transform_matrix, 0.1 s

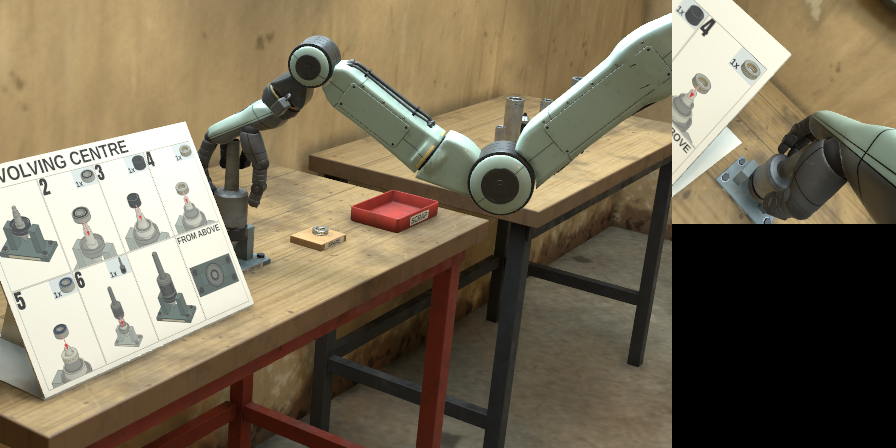R 779 90 954, 0 1 -100, 100 -4 0, 62, tips 20 16 149, 31 97 150, 9 97 150, -13 48 79. Camera 74 1704 1500, 29 -90 -32, -94 -33 7
matrix: 0.042 0.999 0.002 0.779 0.999 -0.042 0.010 0.090 0.010 0.002 -1.000 0.954; gripper: 0.062; thumb: 0.020 0.016 0.149; index: 0.031 0.097 0.150; middle: 0.009 0.097 0.150; ring: -0.013 0.048 0.079

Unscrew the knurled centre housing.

matrix: 0.365 0.931 0.005 0.779 0.931 -0.365 0.000 0.089 0.002 0.004 -1.000 0.954
